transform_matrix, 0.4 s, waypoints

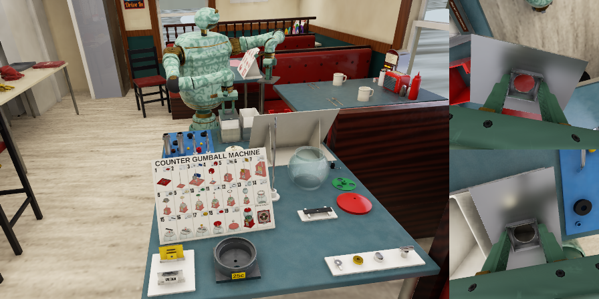R 474 -116 155, 1 0 -100, -50 -87 -1, 43. L 412 260 279, 0 0 -100, -49 87 0, 43. Base. Camera 1827 -1095 778, -73 51 -46, 59 81 -4
right matrix: 0.868 -0.497 0.008 0.474 -0.497 -0.868 0.003 -0.116 0.006 -0.007 -1.000 0.155; gripper: 0.043
left matrix: -0.873 -0.487 -0.003 0.412 -0.487 0.873 -0.003 0.260 0.004 -0.001 -1.000 0.279; gripper: 0.043
base: 0.000 0.000 0.000

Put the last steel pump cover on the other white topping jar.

right matrix: 0.867 -0.498 0.002 0.474 -0.498 -0.867 0.006 -0.116 -0.001 -0.006 -1.000 0.156; gripper: 0.058
left matrix: -0.946 -0.324 -0.004 0.417 -0.324 0.946 -0.003 0.241 0.005 -0.001 -1.000 0.273; gripper: 0.033
